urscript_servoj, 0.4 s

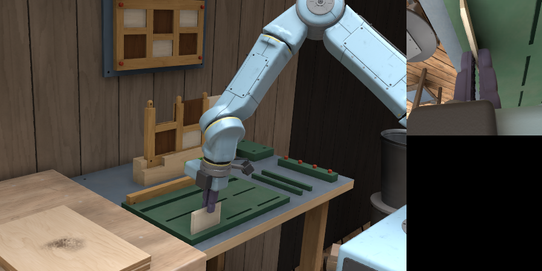R joints -7 48 36 112 -70 40 -17, 484 258 56, 12 0 -99, 99 1 12, 5. Torso joints 587. Base. Camera -202 987 511, 67 -68 -28, -70 -71 5
servoj([-0.1246, 0.8305, 0.6223, 1.9562, -1.2144, 0.6969, -0.2916])
rq_move(238)
set_torso([0.587])
set_base([0.000, 0.000, 0.0000])

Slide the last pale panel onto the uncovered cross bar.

servoj([-0.0819, 0.7879, 0.6635, 1.9361, -1.1619, 0.7522, -0.3900])
rq_move(254)
set_base([0.000, 0.000, -0.0001])
